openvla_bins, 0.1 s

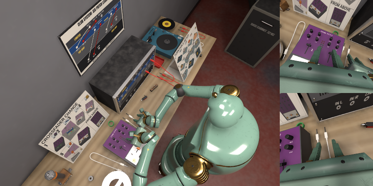R -23 185 1292, -56 0 83, 57 -72 39, 36. L -68 279 1133, -63 11 77, 37 -82 43, 36. Base. Camera 1298, 0 -46 -89

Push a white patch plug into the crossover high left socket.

123 128 135 128 128 128 83 128 128 128 128 128 128 83 128 128 128
